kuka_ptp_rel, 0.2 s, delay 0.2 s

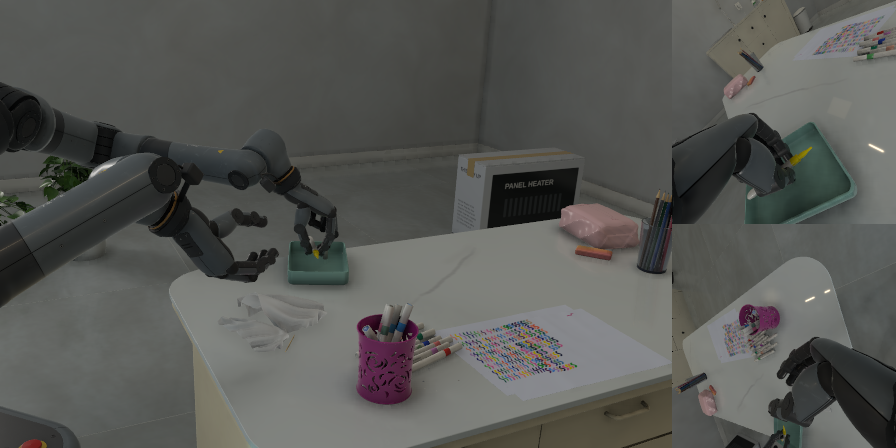R joints 64 27 -55 97 -131 56 -2, 537 212 203, 36 93 -7, 32 -20 -93, 31, tips 17 23 124, 26 70 125, 6 71 125, -15 70 121. L joints -18 67 13 108 46 -61 40, 480 573 54, 0 -1 -100, -88 -47 1, 5, tips 17 -34 123, 24 -56 124, 6 -56 124, -14 -43 56. Torso joints 257. Camera 955 -645 557, -32 89 -33, 94 34 3

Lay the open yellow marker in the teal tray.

R: GRIP(31.1)
L: PTP_REL {A1 -0.14, A2 -0.29, A3 -0.22, A4 -0.10, A5 -0.33, A6 0.35, A7 -0.02}
L: GRIP(0.0)
